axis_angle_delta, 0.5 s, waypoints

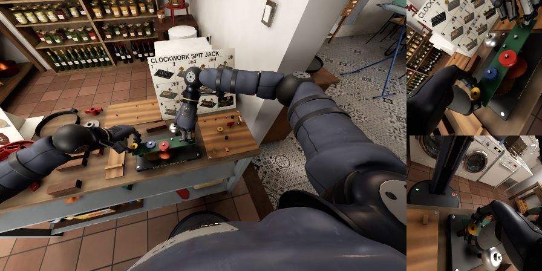R 461 -68 923, 0 0 -100, -81 59 0, 22, tips 14 28 124, 24 65 125, 6 65 125, -10 40 59, -21 40 53. L 472 161 922, 0 1 -100, -85 52 1, 21, tips 15 -28 124, 23 -64 125, 6 -65 124, -9 -40 59, -21 -40 54. Base. Camera 119 -21 1402, 55 -16 -82, -28 -96 0

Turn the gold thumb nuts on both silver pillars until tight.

right position: 0.0 0.0 0.0; rotation: 0.00 0.00 -1.00 53.3; gripper: 0.7; thumb: 0.2 1.2 -0.3; index: -0.1 -0.6 -0.1; middle: 0.0 -0.5 -0.2; ring: -0.1 0.2 -0.2; little: 0.0 0.1 -0.1
left position: 0.1 0.0 0.0; rotation: -0.01 0.00 -1.00 47.8; gripper: 0.7; thumb: 0.0 -1.5 -0.4; index: -0.1 0.5 -0.1; middle: 0.0 0.6 -0.2; ring: -0.1 -0.2 -0.2; little: 0.0 -0.1 -0.2
base: 0.0 0.0 0.0
